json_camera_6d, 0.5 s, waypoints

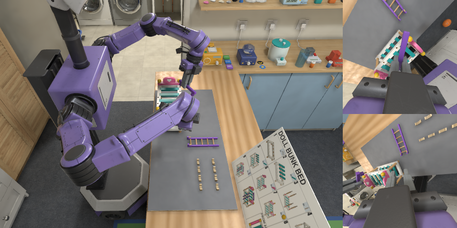R 68 38 883, 12 30 95, -19 94 -27, 23. L 67 -138 1026, -23 78 58, -80 19 -57, 11. Base. Camera 926, -1 -69 -72
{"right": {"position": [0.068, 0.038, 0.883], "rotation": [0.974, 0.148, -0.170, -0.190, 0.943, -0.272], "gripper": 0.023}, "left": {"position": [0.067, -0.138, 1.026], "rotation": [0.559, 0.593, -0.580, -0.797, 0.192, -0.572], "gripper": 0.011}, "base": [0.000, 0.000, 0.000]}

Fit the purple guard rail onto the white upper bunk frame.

{"right": {"position": [0.053, 0.140, 0.867], "rotation": [1.000, 0.007, -0.027, -0.023, 0.769, -0.639], "gripper": 0.023}, "left": {"position": [0.050, -0.147, 1.084], "rotation": [0.140, 0.708, -0.692, -0.988, 0.060, -0.139], "gripper": 0.000}, "base": [0.000, 0.000, 0.000]}
